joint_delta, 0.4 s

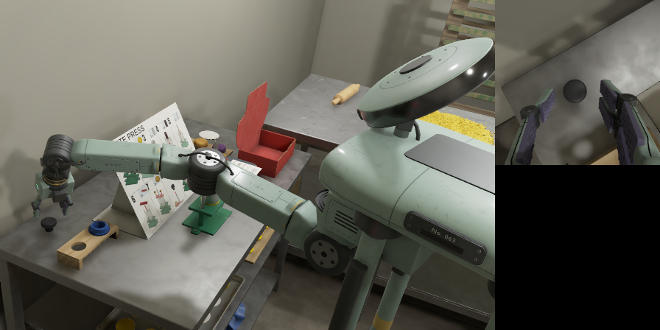R joints -6 98 -98 43 -99 78 61, 939 304 858, 40 -7 -92, -19 -98 -1, 62. Torso joints 609. Base. Camera -137 836 1654, 54 -70 -46, -74 -66 13

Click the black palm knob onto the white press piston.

R488490492475489482487500 B500500500
